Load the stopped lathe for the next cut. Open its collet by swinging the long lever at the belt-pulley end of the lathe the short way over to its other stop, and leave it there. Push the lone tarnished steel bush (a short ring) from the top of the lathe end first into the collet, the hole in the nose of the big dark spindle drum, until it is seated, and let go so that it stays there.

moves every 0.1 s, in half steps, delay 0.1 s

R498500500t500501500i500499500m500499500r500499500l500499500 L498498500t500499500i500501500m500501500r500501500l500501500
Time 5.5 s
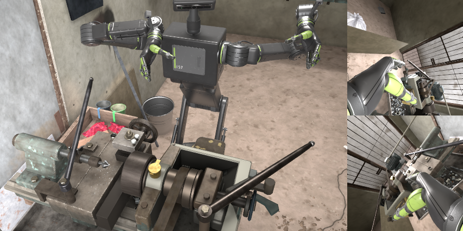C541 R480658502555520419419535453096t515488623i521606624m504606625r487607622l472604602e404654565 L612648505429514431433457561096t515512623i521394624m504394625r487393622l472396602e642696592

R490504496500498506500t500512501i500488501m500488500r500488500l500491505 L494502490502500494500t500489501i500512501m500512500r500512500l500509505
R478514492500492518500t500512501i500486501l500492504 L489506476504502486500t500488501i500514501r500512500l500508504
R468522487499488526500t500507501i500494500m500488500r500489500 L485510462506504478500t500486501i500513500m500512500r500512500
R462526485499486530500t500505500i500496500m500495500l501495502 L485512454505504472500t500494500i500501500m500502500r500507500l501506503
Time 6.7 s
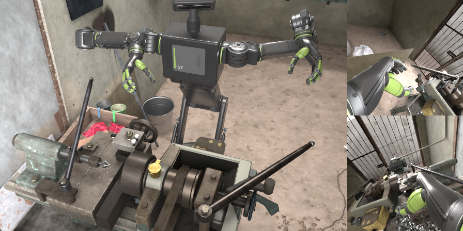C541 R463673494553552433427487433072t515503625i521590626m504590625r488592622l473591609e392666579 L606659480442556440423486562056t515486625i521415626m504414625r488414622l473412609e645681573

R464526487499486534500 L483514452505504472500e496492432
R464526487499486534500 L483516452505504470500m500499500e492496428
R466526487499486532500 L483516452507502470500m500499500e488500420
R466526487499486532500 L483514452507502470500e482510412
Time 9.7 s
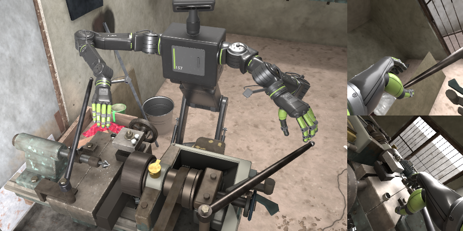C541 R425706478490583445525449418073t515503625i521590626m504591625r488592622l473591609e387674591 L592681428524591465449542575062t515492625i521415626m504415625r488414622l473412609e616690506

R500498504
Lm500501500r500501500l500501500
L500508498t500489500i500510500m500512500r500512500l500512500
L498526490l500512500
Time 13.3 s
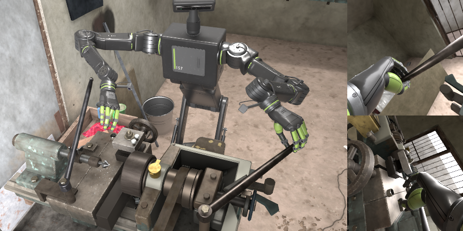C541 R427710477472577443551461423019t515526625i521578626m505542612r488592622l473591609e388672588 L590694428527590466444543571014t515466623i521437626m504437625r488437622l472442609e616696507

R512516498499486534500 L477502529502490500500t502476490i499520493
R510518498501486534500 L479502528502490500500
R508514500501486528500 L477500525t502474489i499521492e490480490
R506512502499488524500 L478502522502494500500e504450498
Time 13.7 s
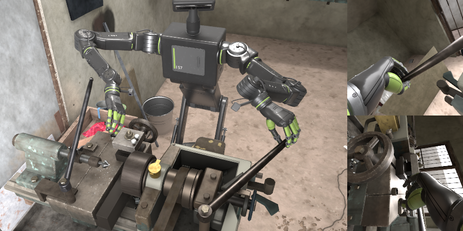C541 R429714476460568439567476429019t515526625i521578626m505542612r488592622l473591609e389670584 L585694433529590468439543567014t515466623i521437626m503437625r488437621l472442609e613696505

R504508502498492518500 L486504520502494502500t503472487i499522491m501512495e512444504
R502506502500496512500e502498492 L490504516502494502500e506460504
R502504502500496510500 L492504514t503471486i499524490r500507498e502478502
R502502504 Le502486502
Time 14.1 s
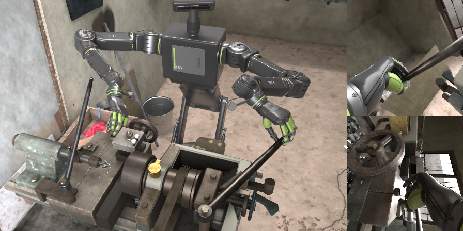C541 R430716475455563436573484433019t515526625i521578626m505542612r488592622l473591609e390669582 L584694435530590469437543564014t515465623i522436626m504436625r488436622l472442610e615686506

R498500504500498504500 Lm501514494r501508497
hold
R498496504
L490502512502500500500
Lt500472487i495525489l501500500
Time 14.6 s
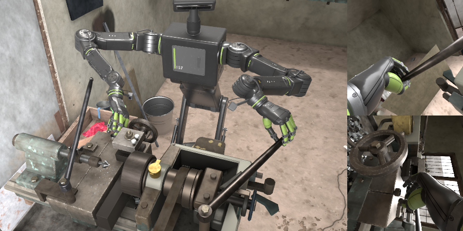C541 R430716475454562436574487434019t515526625i521578626m505542612r488592622l473591609e390669582 L584694435530590469436543564014t517465622i525436626m504436626r488435622l472442610e615684506

hold
Lt503469485i496524491m500513495r500505498l500500499
L490502512
R498498506
R496498506 Lt502471485i494525489m500514494l500501500
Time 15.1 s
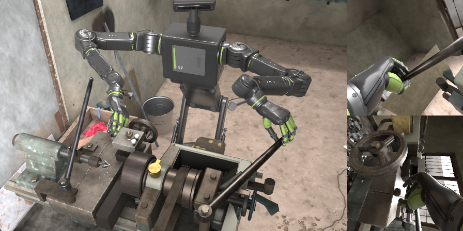C541 R430716475454562436574487434019t515526625i521578626m505542612r488592622l473591609e390669582 L584694436530590469436543564014t517464622i526436627m504435626r488434622l473441609e615684506

hold
hold
hold
Lt503473487i499525490r500506498l502502500
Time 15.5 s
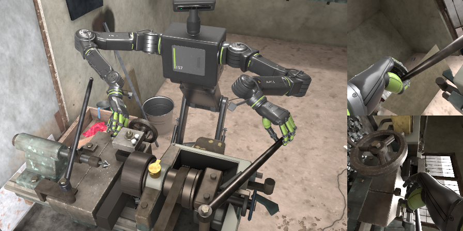C541 R430716475454562436574487434019t515526625i521578626m505542612r488592622l473591609e390669582 L583694436530590470437543564013t516463622i521435626m503434626r488434622l472441609e615684506

R498502504 L496502508t501487495i500513497m501507498r500503499l501501500
R496506502 L498502506500502502500t500501500i501500500m500500501r501500500l500499500
R496508502 Lt500502500i500498500m500498500r500497500l500498500
R500508502 Lt500504500i499496499m500496499r500496500l499495500
R500508500 L498500502t499513501i499491499m500490498r500493500l499485500
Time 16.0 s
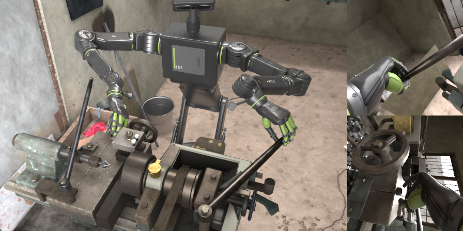C541 R429717476455562436574486434019t515526625i521578626m505542612r488592622l473591609e390670582 L583694436530590469437543565018t516465622i522432627m503432627r488432622l473440609e616684506

R500506500 Lt499517502i499488498m500488498r500486500l500479499
Li500492499m500492499r500491500l500485499
Lt500508501i500498500m500498500r500498500l501494500
Lm500502500
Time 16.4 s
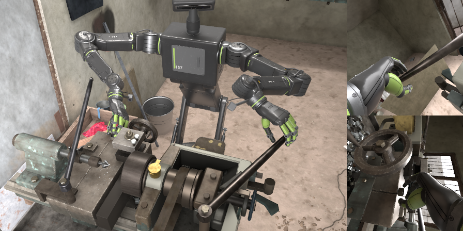C541 R429719475455562436574486434019t515526625i521578626m505542612r488592622l473591609e390671581 L583695436529591470437542565045t515480624i520420625m503420625r487419622l472420609e616685506

Lt500502500i501502500l500501500
Ll500501500
Li500501500
R498500502
R500500500
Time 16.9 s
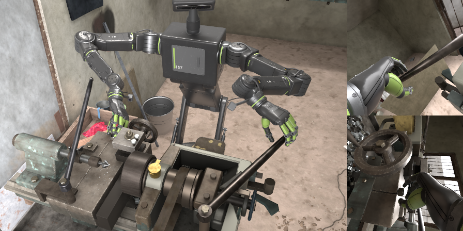C541 R429719475455562436574486434019t515526625i521578626m505542612r488592622l473591609e390671581 L583694436529591469437542565047t515484624i521422625m503422625r488421622l473420609e616685506

hold
hold
hold
Rt500509500i500490500
hold
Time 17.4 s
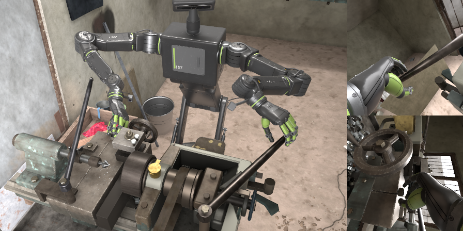C541 R429719475455562436574486434018t515526625i521577626m505542612r488592622l473591609e390671581 L583694436529591469437542565047t515484624i521423625m503422625r488421622l473420609e616685506

hold
Rt500504499i500496499
Rt500507498i500494498
Rt500509497i500491497
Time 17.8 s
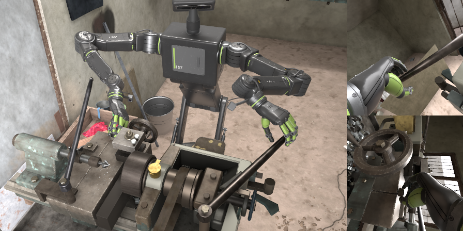C541 R429719475455562436574486434008t515533625i521570626m505542612r488592622l473591609e390671581 L583694436529591469437542565047t515484624i521423625m503422625r488421622l473420609e616685506

Rt501513496i500490497
Rt502514495i499488497
Rt503516495i499487497
Rt504517494i498488498
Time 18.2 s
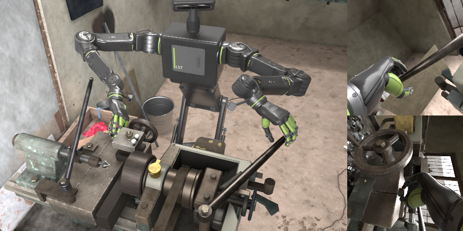C541 R429719475455562436574486434006t514534624i521569625m505542612r488592622l473591609e390671581 L583694436529591469437542565047t515484624i521423625m503422625r488421622l473420609e616685506

hold
hold
R496492496500502494500 L494482508
R492486490502506486500 L488464514e494464498
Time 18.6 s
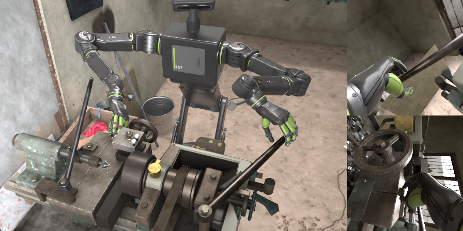C541 R429719475455562436574486434006t515536624i520571626m505542612r488592622l473591609e390671581 L583694436529591470437542565047t515484624i521423625m503422625r488421622l473420609e616685506

R488478482506510480500 L482446520e494428504
R483472474507512474500 L483438524e494416510
R483468470507514472500 L487434528e494422514
R485466466509514470500 L495436530502500500500e496432518
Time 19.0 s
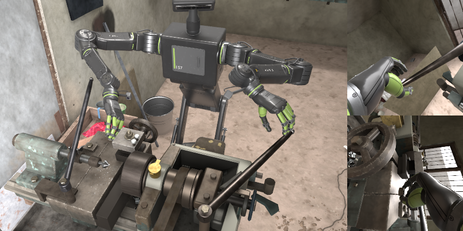C541 R427715470461572442566477428006t515536624i520571626m505542612r488592622l473591609e391668579 L580683440530590469437543565047t515484624i521423625m503422625r488421622l473420609e615672507

R489468464509516470500 L511442534e507442528
R491470462509516470500 L527450539e519458536
R495472462509516470500 L539460539e529478537
R495470460509518470500e529474463 L543470535e531492535
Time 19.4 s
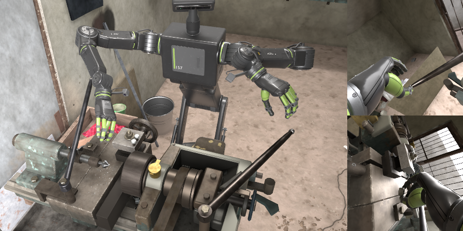C541 R425709462473583452551470419006t515536624i520571626m505542612r488592622l473591609e395661574 L583671447530591470437542565047t515484624i521423625m503422625r488421622l473420609e617660513

R497472458509518470500e529482461 L539478529e527498529
R497474458509518470500e525494461 L529484523e518500522
R497478460509518470500e521506462 L514490514e510500510
R499478460509518470500e521512460
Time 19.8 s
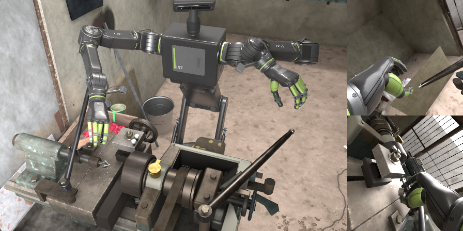C541 R425704453486591461532467411006t515536624i520571626m505542612r488592622l473591609e401658566 L590667452529591470437542565047t515484624i521423625m503422625r488421622l473420609e623659520

R501480460509518470500e525512457
R503480462509518470500
R507480464509518472500
R509484464509518472500
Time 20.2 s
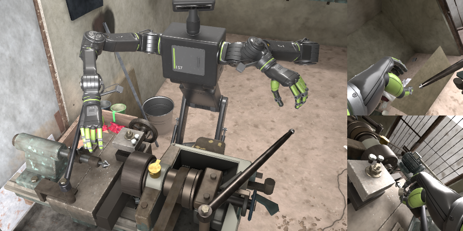C541 R426701444503595469512469406006t515536624i520571626m505542612r488592622l473591609e406660558 L590667452530591470437542565047t515484624i521423625m503422625r488421622l473420609e623659520

R511488466509518472500
R511490468507518472500
R515494470507520472500
R517498474507520472500
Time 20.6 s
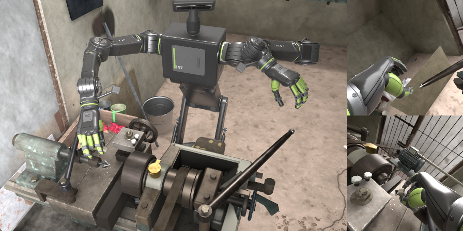C541 R429698436519595474493475403006t515536624i520571626m505542612r488592622l473591609e413663549 L591667452529591470437542565047t515484624i521423625m503422625r488421622l473420609e623659520

R522500478507520472500
R522502480507522472500
R526506483507522472500
R528508487505522472500
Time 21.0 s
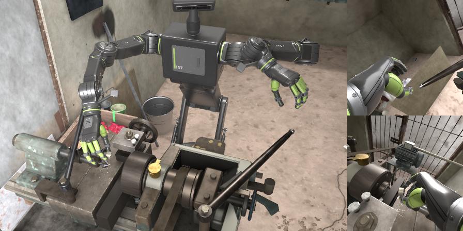C541 R435699431535590476474485405006t515536624i520571626m505542612r488592622l473591609e420665543 L591667452529591470437542565047t515484624i521423625m503422625r488421622l473420609e623659520

R528510493503522474500
R526510495503520476500
R520506498504514482500
R516506500504510486500
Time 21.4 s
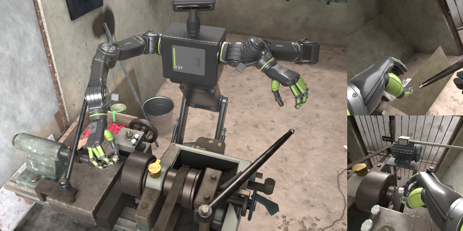C541 R441701428548583472458494410006t515536624i520571626m505542612r488592622l473591609e423666541 L591667452529591470437542565047t515484624i521423625m503422625r488421622l473420609e623659520

R512504502502508490500
R510502502502506494500
hold
R500498504
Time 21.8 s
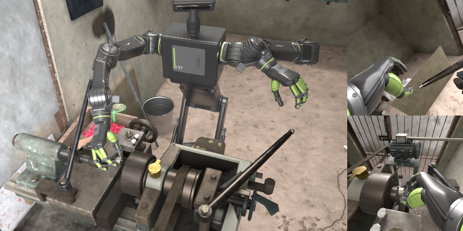C541 R444702428552581471453499412006t515536624i520571626m505542612r488592622l473591609e424666540 L591667452529591470437542565047t515484624i521423625m503422625r488421622l473420609e623659520

hold
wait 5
R500496506
hold
hold
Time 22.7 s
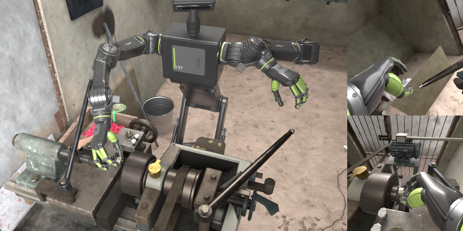C541 R444702428552581471453499412006t515536624i520571626m505542612r488592622l473591609e424666540 L591667452529591470437542565047t515484624i521423625m503422625r488421622l473420609e623659520

hold
R500510502500500498500
R502522498
R504526496
R504520496
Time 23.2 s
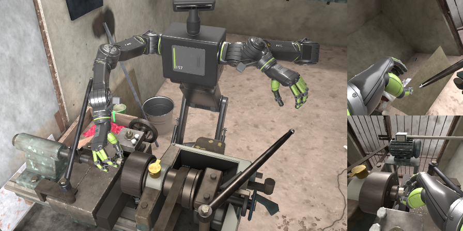C541 R444705427552580471453499412006t515536624i520571626m505542612r488592622l473591609e424667540 L591667452529591470437542565047t515484624i521423625m503422625r488421622l473420609e623659520

R506512498
R508504500502500502500
R508500502504502508500
R508498502504502514500
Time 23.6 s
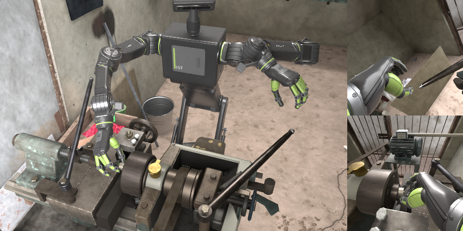C541 R446708426552581472453499412006t515536624i520571626m505542612r488592622l473591609e426669538 L590667452530591470437542565047t515484624i521423625m503422625r488421622l473420609e623659520

R508498502506502522500
R508498502511502528500
R508498502511504530500
R510498500511504532500
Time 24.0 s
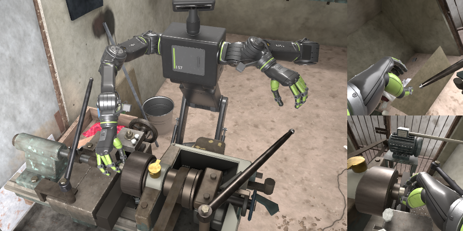C541 R446708426539589475451497413006t515536624i520571626m505542612r488592622l473591609e432666536 L590667452530591470437542565047t515484624i521423625m503422625r488421622l473420609e623659520

R510498500511504532500
R508498502511502530500
R506500502506502518500
R502502504
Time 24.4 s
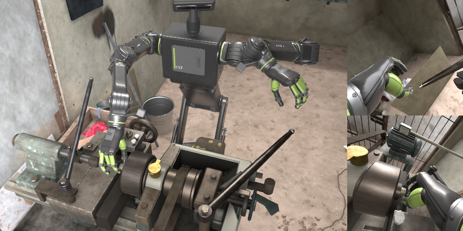C541 R447708425517597482450493414006t515536624i520571626m505542612r488592622l473591609e443665532 L591667452530591470437542565047t515484624i521423625m503422625r488421622l473420609e623659520

R496502506e492514500
R490502508498498494500e478510502
R486504508496498480500e466510507
R482500508495496468500
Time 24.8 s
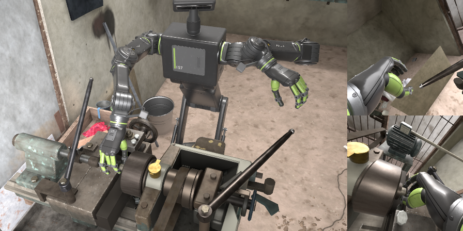C541 R446709425516597483450493414006t515536624i520571626m505542612r488592622l473591609e442666532 L591667452529591470437542565047t515484624i521423625m503422625r488421622l473420609e623659520

R484502508495496462500
R488500506495498464500
R494500504497500476500
hold
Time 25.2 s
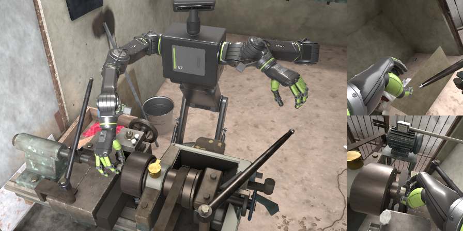C541 R445710426540590480451502413006t516536624i520571626m505542612r488592622l473591609e433670534 L590667452530591470437542565047t515484624i521423625m503422625r488421622l473420609e623659520

hold
hold
hold
hold
